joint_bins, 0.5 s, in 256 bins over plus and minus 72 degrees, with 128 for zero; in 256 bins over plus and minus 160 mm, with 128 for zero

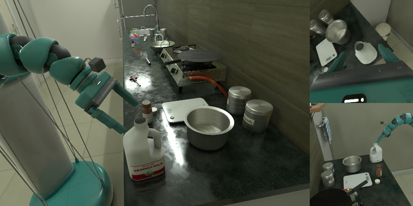R joints -9 6 28 32 53 -28 32, 679 -98 215, 66 21 -72, 20 -97 -11, 97. Torso joints 811. Camera 928 -419 485, -39 76 -52, 91 42 -7

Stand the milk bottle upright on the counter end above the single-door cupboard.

144 121 131 126 157 145 73 254 128
